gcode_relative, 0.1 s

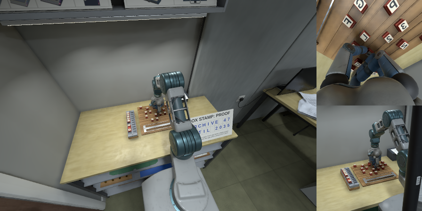R 665 -15 33, 0 0 -100, 100 -1 0, 21, tips 0 -20 158, -23 0 97, 0 20 157, 15 0 129. Base. Camera 19 143 753, 68 -17 -71, -24 -97 0

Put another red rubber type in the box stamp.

G91 G1 X0.0 Y0.0 Z0.0 A0.0 B0.0 C0.0 S13.4
